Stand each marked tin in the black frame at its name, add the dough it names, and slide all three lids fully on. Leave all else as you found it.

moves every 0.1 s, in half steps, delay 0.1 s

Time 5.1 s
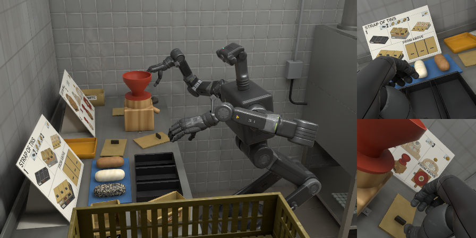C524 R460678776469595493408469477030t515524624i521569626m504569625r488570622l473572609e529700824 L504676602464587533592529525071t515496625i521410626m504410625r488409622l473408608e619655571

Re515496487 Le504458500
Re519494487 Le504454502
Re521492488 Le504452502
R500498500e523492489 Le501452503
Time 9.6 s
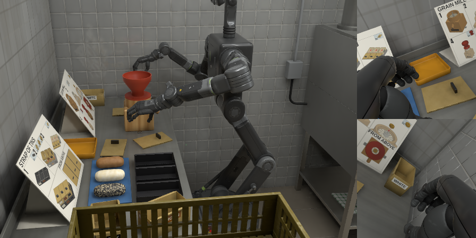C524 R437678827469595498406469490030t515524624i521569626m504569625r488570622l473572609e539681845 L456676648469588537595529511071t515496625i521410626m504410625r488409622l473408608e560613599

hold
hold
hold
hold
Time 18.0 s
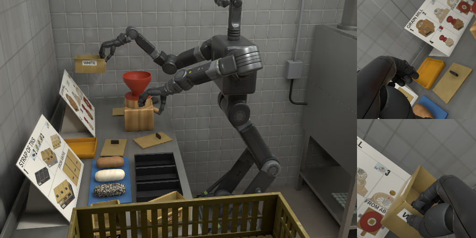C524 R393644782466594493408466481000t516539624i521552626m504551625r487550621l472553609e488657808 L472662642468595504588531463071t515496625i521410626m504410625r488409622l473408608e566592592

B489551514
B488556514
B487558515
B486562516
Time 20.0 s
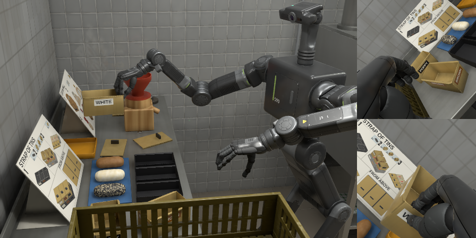C524 R440644633468594487415466461000t516539624i521552626m504551625r487550622l472553609e528657680 L548662514468595498593532483071t515496625i521410626m504410625r488409622l473408608e651592486

B496519505
B497512503
B499506501
hold
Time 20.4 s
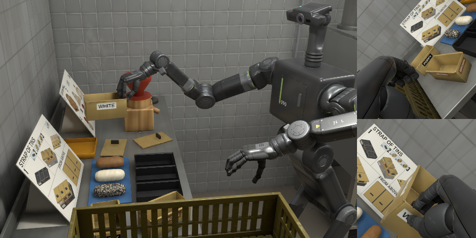C524 R444644625468594486415466460000t516539624i521552626m504551625r487550622l472553609e532657671 L554662507468595497594532484071t515496625i521410626m504410625r488409622l473408608e658592479

hold
hold
hold
hold
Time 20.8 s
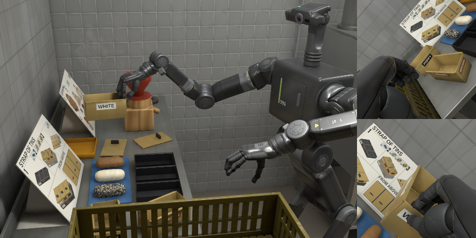C524 R444644626469594486415466460000t516539624i521552626m504551625r488550622l472553609e532657670 L553662508468595497594531484071t515496625i521410626m504410625r488409622l473408608e658592479

hold
hold
hold
R513504491
R527514475500502500500
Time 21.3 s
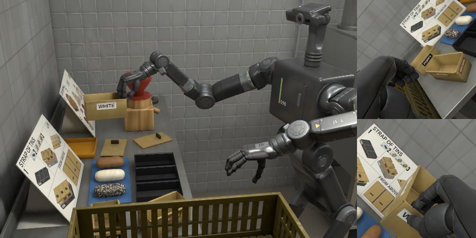C524 R444644625469594486415466460000t516539624i521552626m504551625r488550622l472553609e532657670 L553662507468595497594531484071t515496625i521410626m504410625r488409622l473408608e658592479

R545526455501504498500
R555534442501506498500t501534482m500497499r501494497
R564540433501506498500
R567542432502506496500
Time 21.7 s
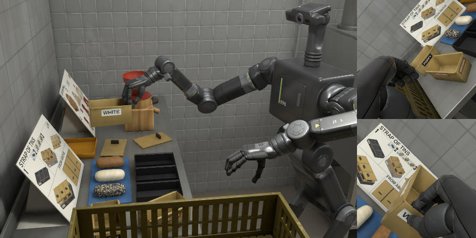C524 R452650617470594487414467462000t516539624i521552626m504551625r487550622l472553609e535663668 L553662508468595497594531484071t515496625i521410626m504410625r488409622l473408608e658592479

R569544431502506496500
R569544431502506496500
R568544430502506496500
R567544432501506498500
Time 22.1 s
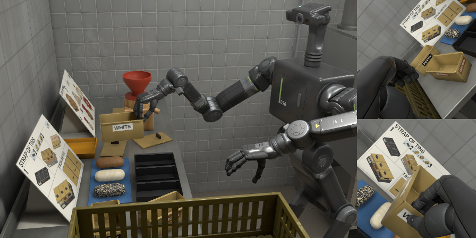C524 R466660603472595490411470466000t516539624i521552626m504551625r487550622l472553609e540671661 L553662507468595497594531484071t515496625i521410626m504410625r488409622l473408608e658592479

R568546430502506496500
R568544430502506496500
R567542432502506496500e526522459
R569544433502506496500e514510475
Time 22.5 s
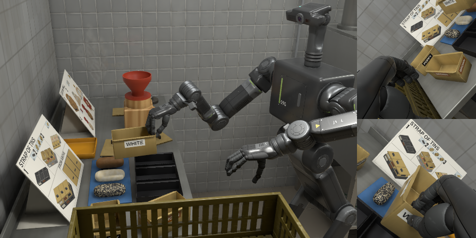C524 R479669588474596492409473469000t516539624i521552626m504551625r487550622l472553609e546678652 L553662507468595497594531484071t515496625i521410626m504410625r488409622l473408608e658592479

R567542432501506498500e496494489
R565542435501506498500e487486490
R561540440502506496500e498494475
R556536446e513506462
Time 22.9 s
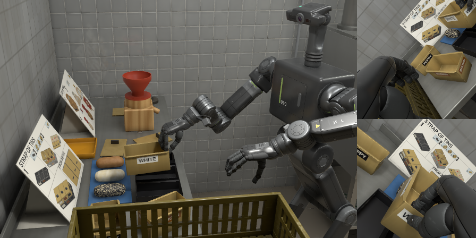C524 R493679573476597494407476473000t516539624i521552626m504551625r487550622l472553609e546678648 L553662507468595497594531484071t515496625i521410626m504410625r488409622l473408608e658592479

R541524459499502497500e518510466
R526516477
R513506491500502500500
hold
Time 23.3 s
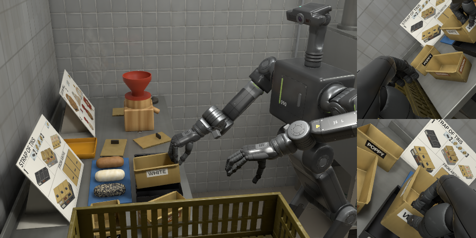C524 R502685564479598495406478475000t516539624i521552626m504551625r487550622l472553609e549680642 L553662507468595497594532484071t515496625i521410626m504410625r488409622l473408608e658592479

R501496503
hold
hold
hold
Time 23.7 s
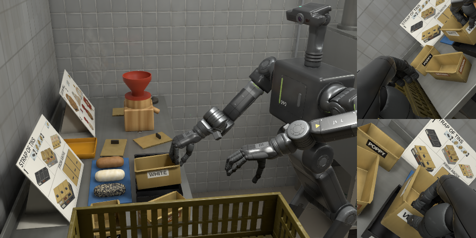C524 R502686564479598496405479476000t516539624i521552626m504551625r487550622l472553609e549680641 L553662507468595497594531484071t515496625i521410626m504410625r488409622l473408608e658592479

R501514503500498500500
R498532504501498498500
R498544504
R498540504
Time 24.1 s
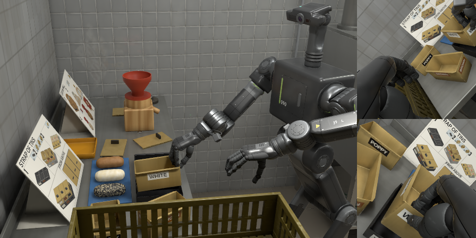C524 R502689563480598496405480475000t516539624i521552626m504551625r487550622l472553609e550681642 L553662507468595497594532484071t515496625i521410626m504410625r488409622l473408608e658592479

R503538503499500506500
R505538504498500510500
R509536504498500514500
R511540505497500516500
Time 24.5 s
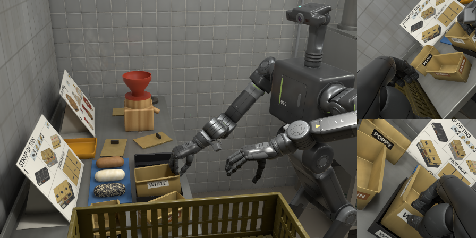C524 R502698563478597495406477475000t516539624i521552626m504551625r487550622l472553609e553684645 L553662507468595497594531484071t515496625i521410626m504410625r488409622l473408608e658592479

R510538502498500514500e516514518
R505532503
R504518502498500504500
hold
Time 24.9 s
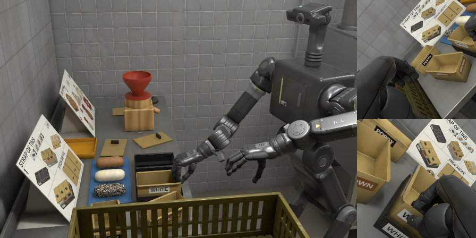C524 R503706564470595494408469476000t516539624i521552626m504551625r487550622l472553609e557687648 L553662507468595497594532484071t515496625i521410626m504410625r488409622l473408608e658592479

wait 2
R501500503t500526488i498481491m500498499r501495498
Rt500509497i499493498m500499500r500498499
Rt500499500i500501500m500501500r500501500l500501500
Rt500499500i501501500m500501500r500501500l500502500
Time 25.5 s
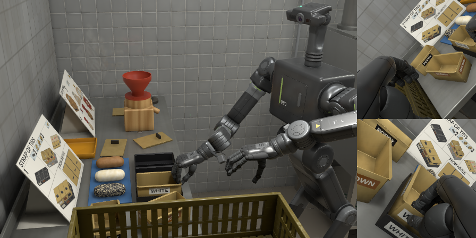C524 R504707564470595494408469476000t515539624i521552626m504552625r487550622l472553609e557687649 L553662507468595497594532484071t515496625i521410626m504410625r488409622l473408608e658592479

Rt500499500i500501500m500502500r500502500l500503500
Rt500499499i500505501m500503500r500503500l500503500
Rt500496499i500507499m500507500r500508500l500507500
R501500503t500490499i500512497m500512500r501509499l498511500
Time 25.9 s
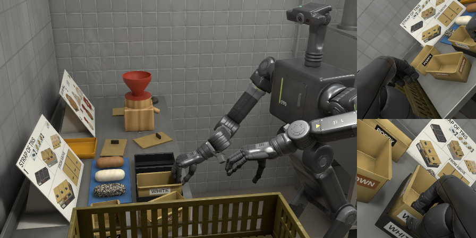C524 R503707564469595494408469476004t515535624i521554627m504553625r487552622l472556609e557687649 L553662507468595497594532484071t515496625i521410626m504410625r488409622l473408608e658592479

R499498502500500500500t500486500i500512497m500513500r501513500l500511501
Rt500492500i500512499m500510500l500510500
Rt500497501i500506501r500509500l501506500
hold
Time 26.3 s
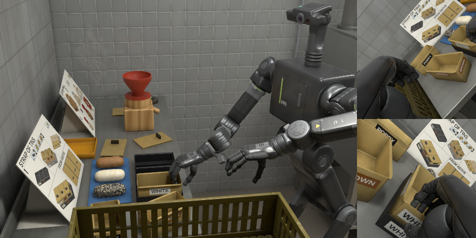C524 R504708564470595494408469476029t515523624i521567624m504567625r488565622l472568609e557687649 L553662507468595497594532484071t515496625i521410626m504410625r488409622l473408608e658592479

Rl500502500
hold
R501494503
R501476503
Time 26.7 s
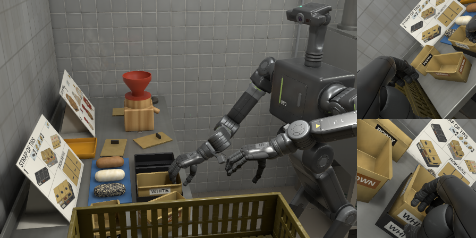C524 R504707564470595494408469476030t515524625i521570625m504569625r488570621l472572609e557687649 L553662507468595497594532484071t515496625i521410626m504410625r488409622l473408608e658592479

R501458498
R505448480504492502500
R510450459504482502500
R515464430500472500500
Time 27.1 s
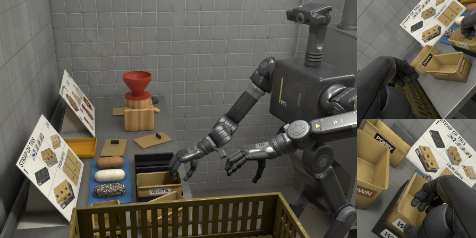C524 R504699561469595494409469472030t515524625i521570625m504569625r488570621l472572609e555686647 L553662507468595497594532484071t515496625i521410626m504410625r488409622l473408608e658592479

R516482413496466500500e485478460
R515492406493464501500e488478459
R512496411493468501500e492480461
R510500430495474502500
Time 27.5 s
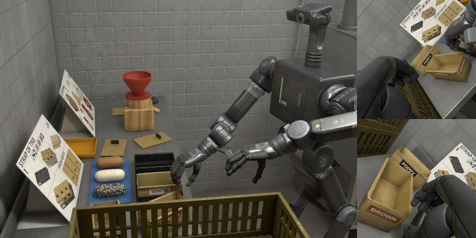C524 R507696542471595485418468452030t515524625i521570625m504569625r488570621l472572609e552681638 L553662507468595497594532484071t515496625i521410626m504410625r488409622l473408608e658592479

R508502455497484503500
R505502480497492501500
hold
hold
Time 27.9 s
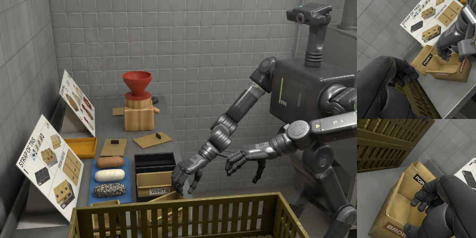C524 R508697534472594481424466445030t515524625i521570625m504569625r488570621l472572609e552679633 L553662507468595497594532484071t515496625i521410626m504410625r488409622l473408608e658592479

hold
R502510501
R504526500
R506540501
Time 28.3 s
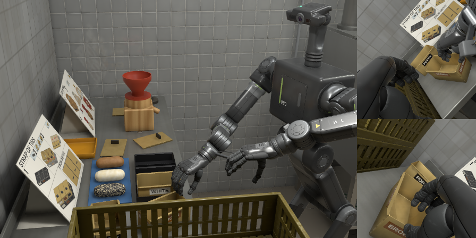C524 R508698534472594480424466445030t515524625i521570625m504569625r488570621l472572609e552679633 L553662507468595497594531484071t515496625i521410626m504410625r488409622l473408608e658592479

R504546502497498501500
R503542503
R501528503
R501512503
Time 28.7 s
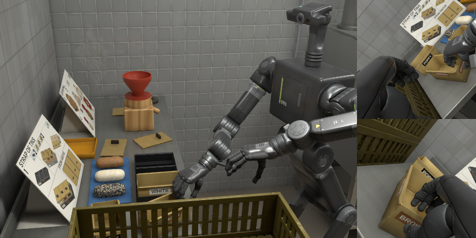C524 R509707533472594479424465445030t515524625i521570625m504569625r488570621l472572609e555682635 L553662507468595497594532484071t515496625i521410626m504410625r488409622l473408608e658592479

R501502503
R501498503
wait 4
R499496502
hold
hold
hold
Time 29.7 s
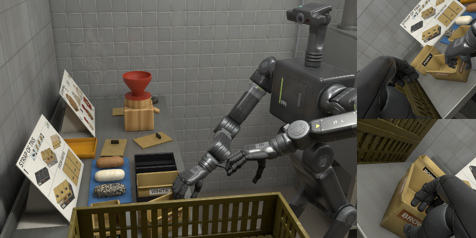C524 R509708533472594479424465445030t515524625i521570625m504569625r488570621l472572609e556683635 L553662507468595497594532484071t515496625i521410626m504410625r488409622l473408608e658592479

Rt500506500i500495500m500495500r500496500l500495500
hold
Rt500506500i500495500l500495500
Rt499505500i500495500m500495500r500496500l500495500
Rt499505500i500495500m500495500r500496500l500495500
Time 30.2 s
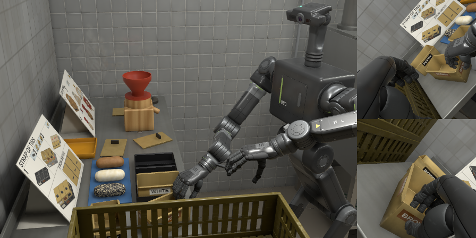C524 R509708533472594479424465445019t516530625i521565625m504564625r488566621l472567609e556683635 L553662507468595497594532484071t515496625i521410626m504410625r488409622l473408608e658592479

Rt500505500i500495500m500495500l500495500
Rt500505500i500495500m500495500r500496500l500495500
Rt500505500i500495500m500495500r500496500l500495500
Rt500505500i500495500m500495500r500496500l500495500
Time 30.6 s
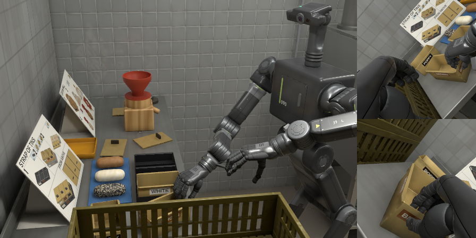C524 R509708533472594479424465445007t515536625i521558625m504558625r488561621l472560609e556683635 L553662507468595497594532484071t515496625i521410626m504410625r488409622l473408608e658592479

Rt500506500i500495500m500495500r500496500l501495500
Rt500501499i500495500m500495500r500496500l501500500
Rt501509497i500497499m500499499r500493500l501498500
Rt502523490i499491495m501496497r500493500
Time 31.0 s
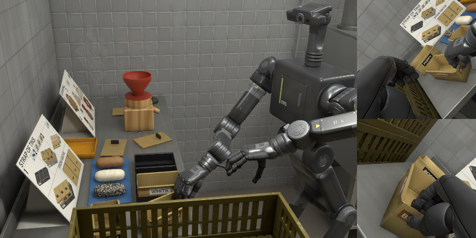C524 R509708533472594479424465445001t515537625i521554626m503553626r488556621l472558610e555683635 L553662507468595497594532484071t515496625i521410626m504410625r488409622l473408608e658592479

Rt504535483i498485492m501493495l500497499
Rt505537480i498483491m501491495r501495498l500496499
R501496503t504534482i499481491r501493497
R501484503500502500500t504532483i500479490
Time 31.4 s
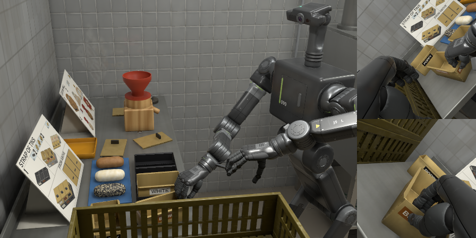C524 R509708533472594480424466445000t517542624i523555625m504553625r488552622l472555609e556683635 L553662507468595497594532484071t515496625i521410626m504410625r488409622l473408608e658592479

R504466502r500496498l501499500
R503438503r501495498e482482492
R501416507500502500500e476476491
R498398514499506502500e472472489
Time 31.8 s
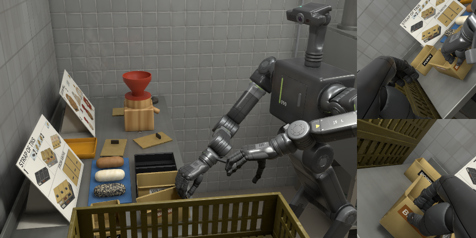C524 R509700534473594480423466445000t517543624i519556626m504553625r488550621l473553609e554681634 L553662507468595497594532484071t515496625i521410626m504410625r488409622l473408608e658592479

R498392523499506502500t501531483i500477489l500499500
R493398543500508500500
R488410565500508500500
R484438587502510501500
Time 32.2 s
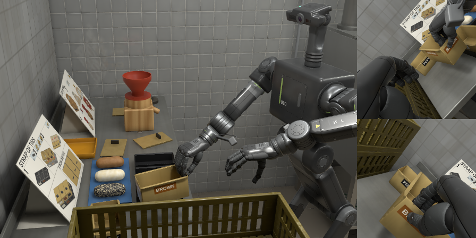C524 R508680540472594481421466449000t517543624i522556626m504553625r488550621l473553609e549676633 L553662507468595497594532484071t515496625i521410626m504410625r488409622l473408608e658592479

R481460604502510501500t499531483l500499500
R481484612503514499500e487508571
R480498614503518497500e492508574
R481506612503520497500
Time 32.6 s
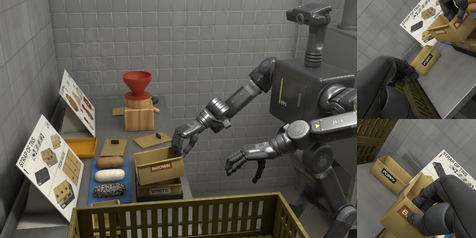C524 R504673560471595485416467456000t517543624i522556626m504553625r488550621l473552609e545676645 L553662507468595497594532484071t515496625i521410626m504410625r488409622l473408608e658592479

R479510612501520498500
R481512608499516497500t498530484r500496498l501498499
R483512603499514497500
R487508585500510500500
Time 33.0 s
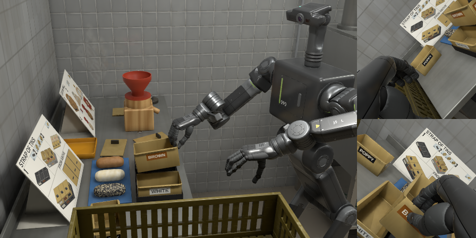C524 R500676582472595488411470466000t517543624i522556626m504553625r488550621l473552609e546679660 L553662507468595497594532484071t515496625i521410626m504410625r488409622l473408608e658592479

R492504560502508501500
R496500533e500494529
hold
hold
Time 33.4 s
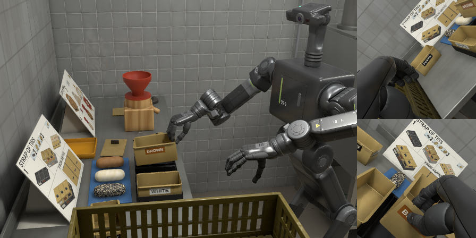C524 R499677593472596490409471470000t517543624i522556626m504553625r488550621l473551609e548680671 L553662507468595497594532484071t515496625i521410626m504410625r488409622l473408608e658592479

hold
Rt497530484r501495498l501500500
R502502505501496503500
R503512508502488505500
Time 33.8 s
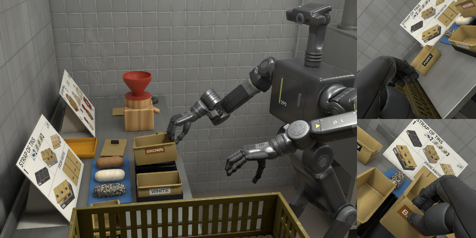C524 R499677593472596490409471470000t517543624i522556626m504553625r488550621l473552609e548679671 L553662507468595497594532484071t515496625i521410626m504410625r488409622l473408608e658592479

R503528508502486505500
R502546505501490503500
R500552504t496529484r501495497l501499500
R501540503500498500500
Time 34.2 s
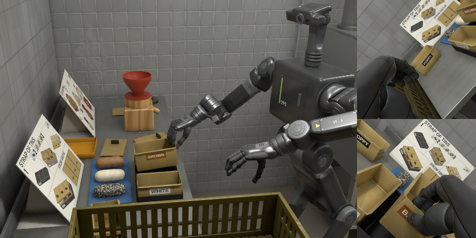C524 R499685594472595490412470463000t517543624i522556626m504553625r488550621l474552609e551680677 L553662507468595497594532484071t515496625i521410626m504410625r488409622l473408608e658592479

R499522502500500500500
hold
hold
hold
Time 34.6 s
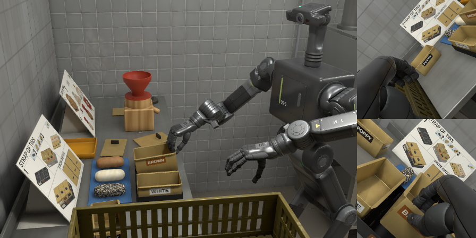C524 R498689594472596490412470462000t517542624i522556626m504552625r488550621l474552609e554682678 L553662507468595497594532484071t515496625i521410626m504410625r488409622l473408608e658592479

R502512501
R502526501497500503500
R502534501t495529484l501499499
R499530502497500505500
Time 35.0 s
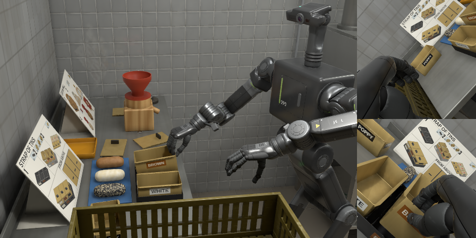C524 R499693594472595489412470463000t517542624i522556626m504552624r488549621l474552609e555683679 L553662507468595497594532484071t515496625i521410626m504410625r488409622l473408608e658592479

R504530502498500510500
R509532504498500514500
R511536505498500514500t495529485m500493497l500501500
R512538503499500513500
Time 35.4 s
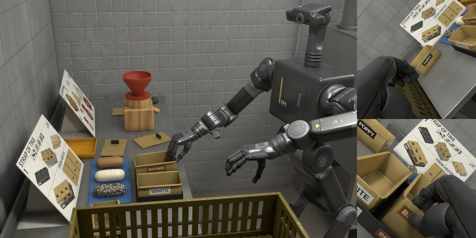C524 R499701594465593487415463463000t517542624i522556626m504552625r488549621l474552608e562687682 L553662507468595497594532484071t515496625i521410626m504410625r488409622l473408608e658592479

R508534502499500511500
R505526503e514504509
R501514503498500504500t495529485m501493496l499501500
R501504503
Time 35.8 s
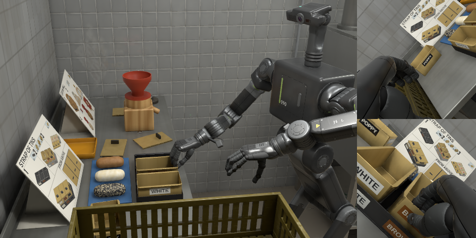C524 R500707594461591487416459463000t516542624i522556626m503552625r488550621l474553609e565688683 L553662507468595497594532484071t515496625i521410626m504410625r488409622l473408608e658592479

hold
hold
R499498502t496515494i499488495m501497498r500497499 L502492501494492504500
Rt500499500i500499500m500499500r500499500 L503484499488484508500
